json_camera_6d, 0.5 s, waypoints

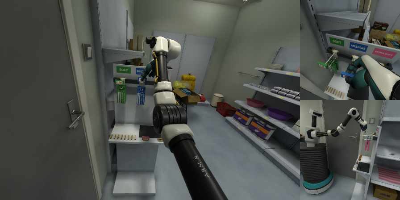R -42 -128 629, -59 75 28, -7 -40 91, 4, tips 15 37 124, 23 56 125, 6 56 125, -10 43 56, -22 42 51. Base. Head -35 16. Camera 602, 10 -91 -41
{"arm": {"position": [-0.042, -0.128, 0.629], "rotation": [-0.801, -0.525, -0.287, -0.066, -0.398, 0.915], "gripper": 0.004, "thumb": [0.015, 0.037, 0.124], "index": [0.023, 0.056, 0.125], "middle": [0.006, 0.056, 0.125], "ring": [-0.010, 0.043, 0.056], "little": [-0.022, 0.042, 0.051]}, "base": [0.000, 0.000, 0.000], "head": [-0.603, 0.279]}

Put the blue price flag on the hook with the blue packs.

{"arm": {"position": [-0.042, -0.136, 0.639], "rotation": [-0.801, -0.527, -0.284, -0.059, -0.402, 0.914], "gripper": 0.000, "thumb": [0.016, 0.044, 0.122], "index": [0.023, 0.050, 0.124], "middle": [0.006, 0.052, 0.123], "ring": [-0.010, 0.043, 0.056], "little": [-0.021, 0.041, 0.052]}, "base": [0.000, 0.000, 0.000], "head": [-0.601, 0.279]}
